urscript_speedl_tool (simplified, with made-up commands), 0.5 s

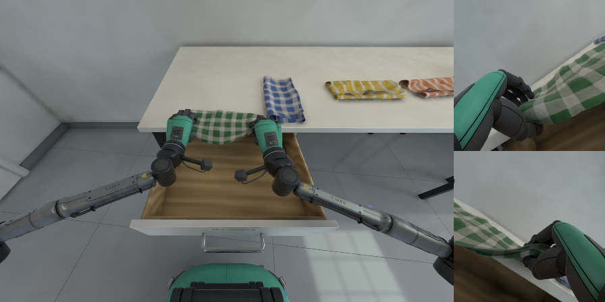R 92 359 378, -12 58 81, -9 -81 57, 0, tips 14 46 122, 24 55 127, 3 55 126, -13 48 122, -27 49 109. L -120 373 407, 7 63 78, -6 78 -62, 41, tips 15 -15 124, 21 -72 125, 4 -71 125, -13 -72 122, -27 -73 109. Base. Head 0 35. Camera 1153, 0 79 62, 100 0 0

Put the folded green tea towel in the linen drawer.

right: speedl(in_tool([0.000, 0.000, 0.000, 0.00, 0.00, 0.00]), a=5)
right: rq_move(255)
right: set_thumb([0.000, 0.000, 0.000])
right: set_index([0.000, 0.000, 0.000])
right: set_middle([0.000, 0.000, 0.000])
right: set_ring([0.000, 0.000, 0.000])
right: set_little([0.000, 0.000, 0.000])
left: speedl(in_tool([0.001, -0.002, -0.019, 0.00, 0.00, 0.00]), a=5)
left: rq_move(193)
left: set_thumb([0.002, -0.013, -0.002])
left: set_index([0.000, 0.012, -0.002])
left: set_middle([0.000, 0.013, -0.002])
left: set_ring([0.000, 0.017, 0.000])
left: set_little([0.000, 0.016, 0.000])
set_base([0.000, 0.000, 0.000])
set_head([0.00, 0.00])
